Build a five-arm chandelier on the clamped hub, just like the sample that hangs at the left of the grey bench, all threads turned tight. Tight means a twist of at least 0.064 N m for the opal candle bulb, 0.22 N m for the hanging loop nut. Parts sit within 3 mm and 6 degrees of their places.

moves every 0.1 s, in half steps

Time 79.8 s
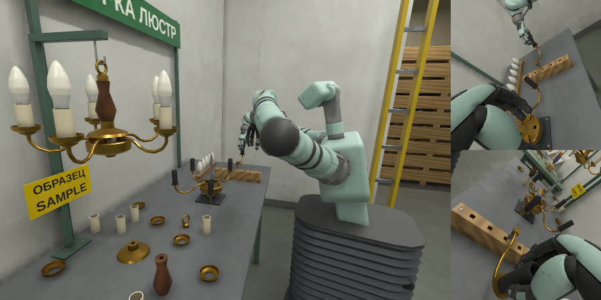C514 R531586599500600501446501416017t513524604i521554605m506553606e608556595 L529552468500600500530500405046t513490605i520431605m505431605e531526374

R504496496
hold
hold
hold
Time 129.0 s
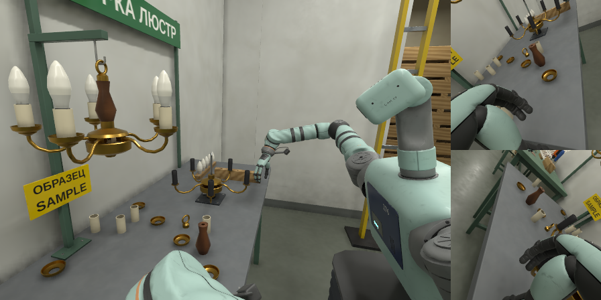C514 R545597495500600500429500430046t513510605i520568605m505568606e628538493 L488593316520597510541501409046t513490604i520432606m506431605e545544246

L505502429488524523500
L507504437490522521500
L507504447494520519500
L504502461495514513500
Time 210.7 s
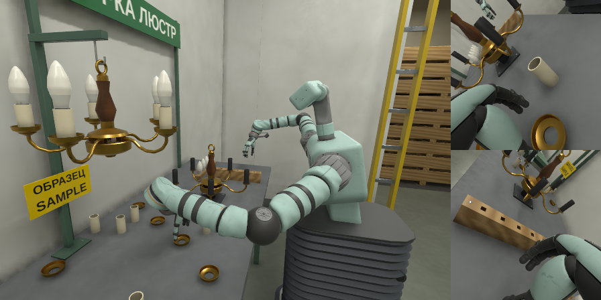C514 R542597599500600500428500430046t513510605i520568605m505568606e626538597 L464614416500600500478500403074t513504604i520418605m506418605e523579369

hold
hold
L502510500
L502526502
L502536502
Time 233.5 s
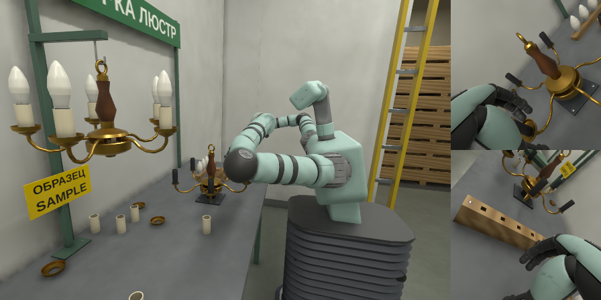C514 R542597599500600500428500430046t513510605i520568605m505568606e625538597 L512571463499600501593501462044t513489605i520432606m506433605e511549386

L451494401t499500500i500501500m500499500e546544399
L449496401498498500500m500499500e551544408
L449500401498496500500t500501500m500499500e554544420
L449502401e557544430
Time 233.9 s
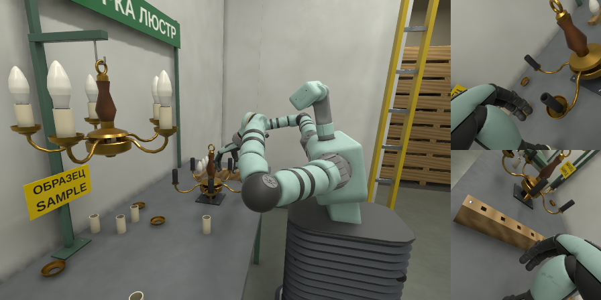C514 R542597599500600500428500430046t513510605i520568605m505568606e625538597 L501570442499600501593501464044t512489605i520432606m506432605e522558365

L449504401e556546440
L449508401498498500500e551550452
L449512401498496500500e543554467
L449514401e536558478
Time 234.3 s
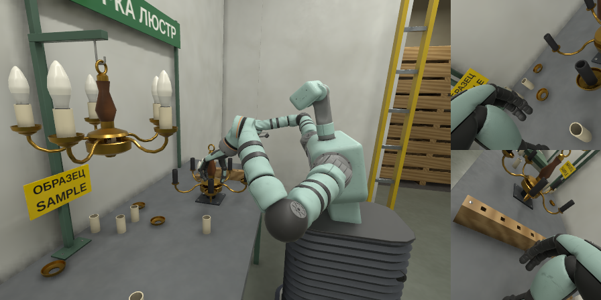C514 R542597599500600500428500430046t513510605i520568605m505568606e625538597 L489571421499600502594501465044t513489605i520432606m506432605e534569354

L452518403e527560489
L452520403e520556498
L452524403498496500500e515552505
L454528404e511550509
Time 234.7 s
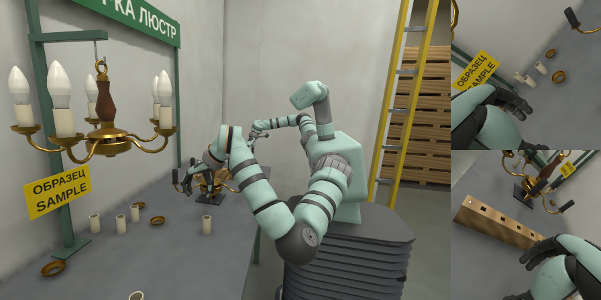C514 R542597599500600500428500430046t513510605i520568605m505568606e625538597 L478576400499600502594501466044t513489605i520432606m506432605e539581353

L454532406e504546516
L452536407496496498500e496540521
L452540407e490536523
L454542410498496500500e487532526
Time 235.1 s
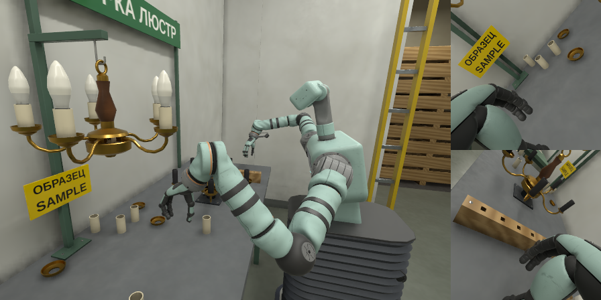C514 R542597599500600500428500430046t513510605i520568605m505568606e625538597 L468583380500600501594500467044t513489605i520432606m506432605e539590356

L455546412e485526528
L457550414e483518528
L459554416496498500500e480510524
L461556420496496500500e480502520
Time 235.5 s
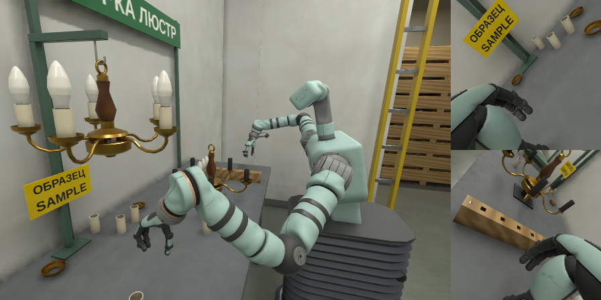C514 R542597599500600500428500430046t513510605i520568605m505568606e625538597 L458593361500600502595501468044t513489605i520432606m506432605e536593361

L467550433e480496516
L472542447
L482532464
L492520477
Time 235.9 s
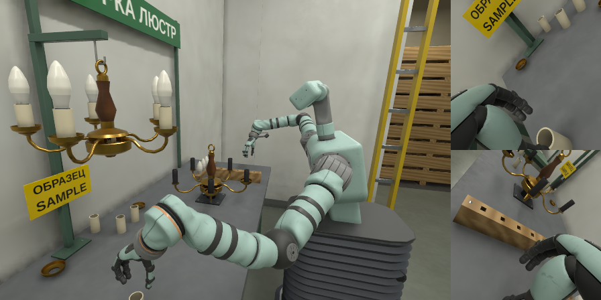C514 R542597599500600500428500430046t513510605i520568605m505568606e625538597 L451603349500600501595501469044t513489605i520432606m506432605e533591363

L497508488
hold
hold
hold
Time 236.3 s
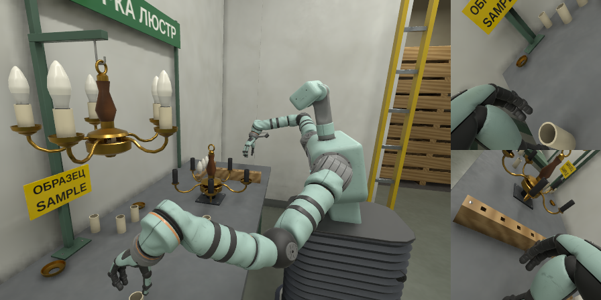C514 R542597599500600500428500430046t513510605i520568605m505568606e625538597 L451604347500600500595500469044t513489605i520432606m506432605e532591363

hold
hold
L502498502
hold
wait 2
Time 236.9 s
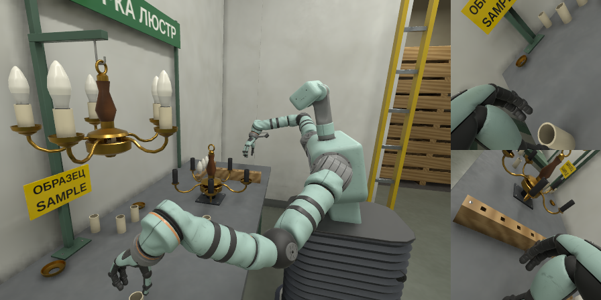C514 R542597599500600500428500430046t513510605i520568605m505568606e625538597 L451604347500600500595500469044t513489605i520432606m506432605e532591363

L504510504500500498500
L506524503
L504538502
L502544502
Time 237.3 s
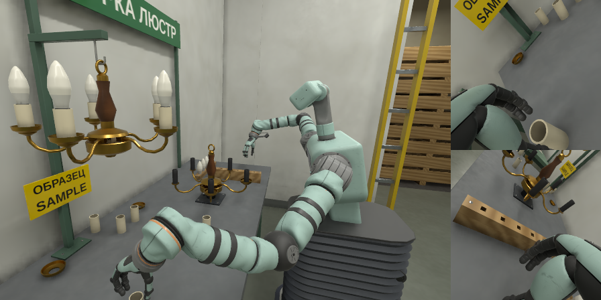C514 R542597599500600500428500430046t513510605i520568605m505568606e625538597 L451610348501600500595499469044t513489605i520432606m506432605e534594364

L502534502
L504518500
L502506500
hold
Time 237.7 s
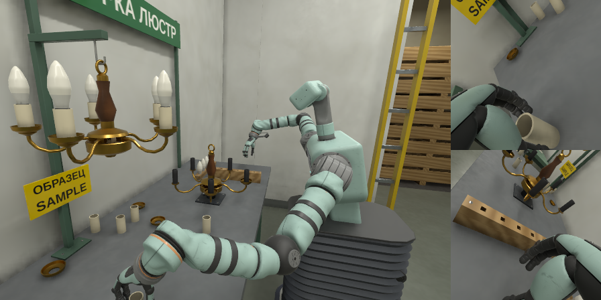C514 R542597599500600500428500430046t513510605i520568605m505568606e625538597 L451615348501600500595499469044t513489605i520432606m506432605e535596364

hold
Lt500497500i500503500m500503500
Lt500492500i500509500m500508500
Lt500491500i500509500m500509500
Lt500495499i500502499m500502499
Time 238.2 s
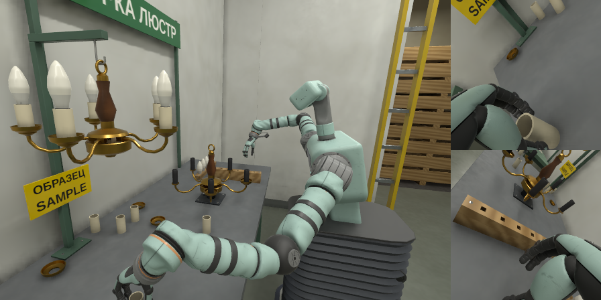C514 R542597599500600500428500430046t513510605i520568605m505568606e625538597 L451615348501600500595499469032t513483605i520439606m506439605e535596364

Lt500499500i500503500m500502500
Lt500497500i500504500m500504500
Lm500504500
Lt500496500m500504500
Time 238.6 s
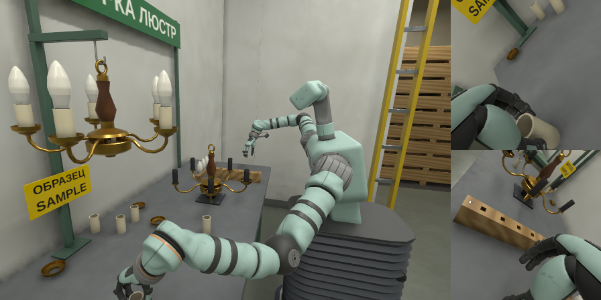C514 R542597599500600500428500430046t513510605i520568605m505568606e625538597 L451615348501600500595499469026t513481605i520442606m506442605e535596364

Lt500498500m500501500
Lt500493499i499504499m500502499
Lt501489497i499506498m500504498
hold
Lt501488497i499507498m500505498
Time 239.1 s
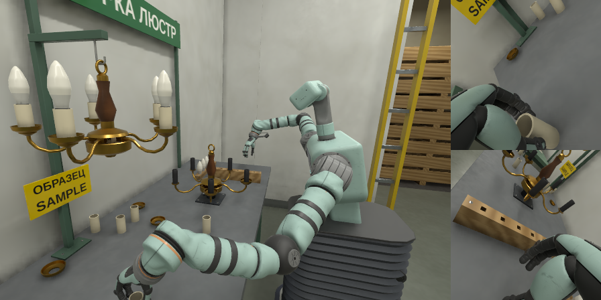C514 R542597599500600500428500430046t513510605i520568605m505568606e625538597 L451615348501600500595499469024t513480604i520443605m506443605e535596364

L504492500t501489498
L504486500
L502478500
L502474500
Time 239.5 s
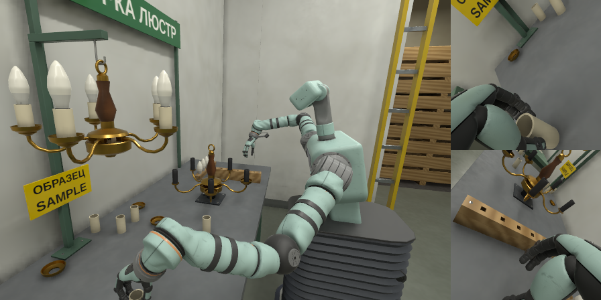C514 R542597599500600500428500430046t513510605i520568605m505568606e625538597 L451613348501600500595499469024t513480604i520444605m506443605e535595364

L502476500
L502480500
L502486500
hold
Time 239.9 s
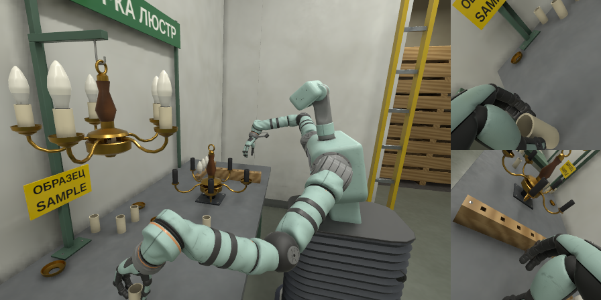C514 R542597599500600500428500430046t513510605i520568605m505568606e625538597 L451609348501600500595499469024t513480605i520444605m506443605e534594364

hold
hold
L507492511
L513484525
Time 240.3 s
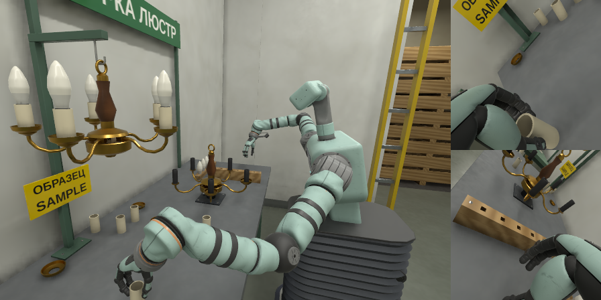C514 R542597599500600500428500430046t513510605i520568605m505568606e625538597 L452608350501600500595500469024t513480605i520444605m506443605e534594364

L521474542
L527464562e509522507
L532458577e507520507
L535454587502500498500
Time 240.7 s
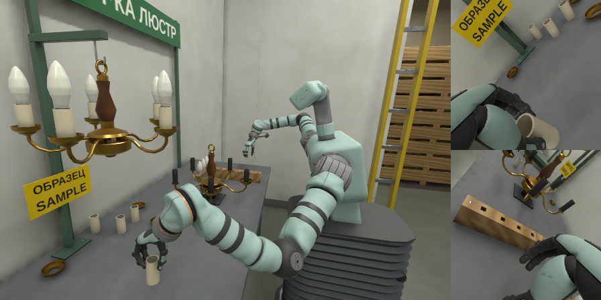C514 R542597599500600500428500430046t513510605i520568605m505568606e625538597 L457601364500600500595500470024t513480605i520444605m506443604e537599364

L535452589
L533452587
L531452587e491484495
L531452589e487476495
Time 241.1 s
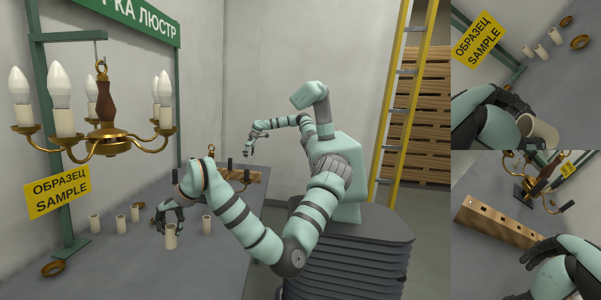C514 R542597599500600500428500430046t513510605i520568605m505568606e625538597 L464591384501600499595499470024t513480605i520444605m506443604e537597362

L531450589e483464494
L531448589504500498500e479456494
L531450589e474450497
L530450589e470446501
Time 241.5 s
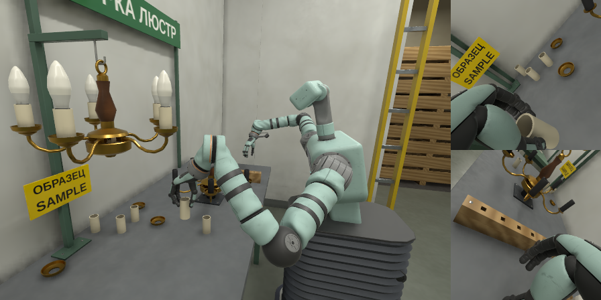C514 R542597599500600500428500430046t513510605i520568605m505568606e625538597 L471581404502600500595498470024t513480605i520444605m506443604e534588360

L530452589e465444510
L530452589e462442518
L530456591e461442526
L530458593e457444535
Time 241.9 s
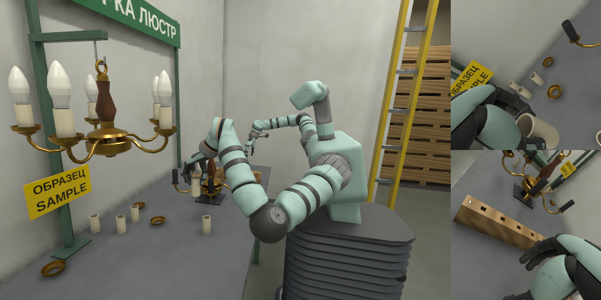C514 R542597599500600500428500430046t513510605i520568605m505568606e625538597 L477572424502600500595498470024t513480605i520444605m506443604e526574363

L530466595504502498500e454452545
L530474597e455458553
L530482597e458466561
L530492595e461476566
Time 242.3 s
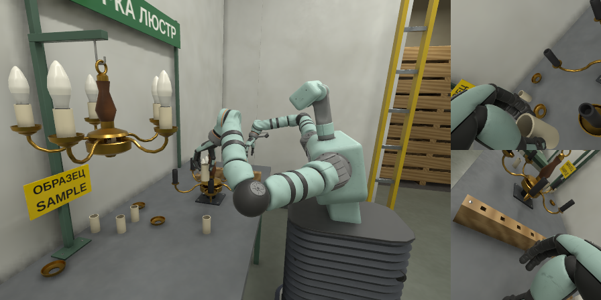C514 R542597600500600500428500430046t513510605i520568605m505568606e625538597 L483568445503600501595497470024t513480605i520444605m506443604e517564374

L525500582e466488562
L519504564t501488497m499504500e475496551
L515506543e484502538
L511504525
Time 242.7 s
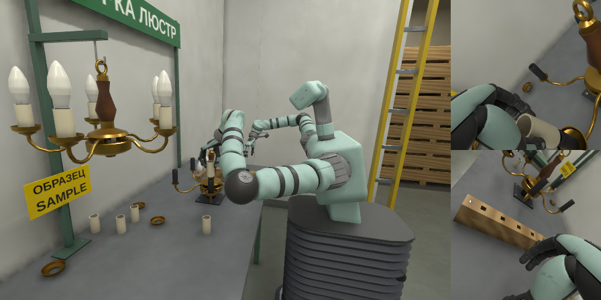C514 R542597600500600500428500430046t513510605i520568605m505568606e625538597 L487570458503600501595497470023t513479604i520444605m505443606e511561385

L505500510
L502496502502500500500
hold
hold
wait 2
